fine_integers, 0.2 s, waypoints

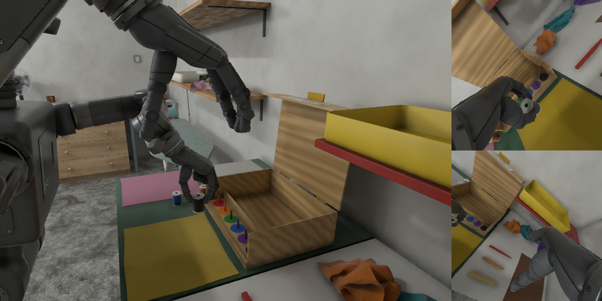R 347 -366 407, 0 0 -100, 100 0 0, 96, tips 15 -12 123, 21 106 124, 4 106 125, -13 107 122, -28 104 102. L 428 -85 147, -1 0 -100, -96 27 1, 24, tips 16 -25 124, 24 -64 125, 6 -65 125, -10 -43 56, -22 -42 51. Base. Camera 255 -709 492, 35 88 -32, 93 -37 -1
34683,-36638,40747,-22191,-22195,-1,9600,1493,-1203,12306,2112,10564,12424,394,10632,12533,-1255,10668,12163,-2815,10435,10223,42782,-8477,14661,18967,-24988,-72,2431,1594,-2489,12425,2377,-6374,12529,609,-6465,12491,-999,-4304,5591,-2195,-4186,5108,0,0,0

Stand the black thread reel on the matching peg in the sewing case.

34665,-36618,40758,-22197,-22201,-2,9600,1492,-1200,12307,2112,10562,12425,393,10631,12533,-1256,10666,12164,-2816,10434,10224,44297,-9732,14664,19184,-24821,-88,933,1678,-3696,12135,2296,-5859,12406,591,-5809,12235,-990,-4261,5580,-2147,-4158,5095,0,0,-1
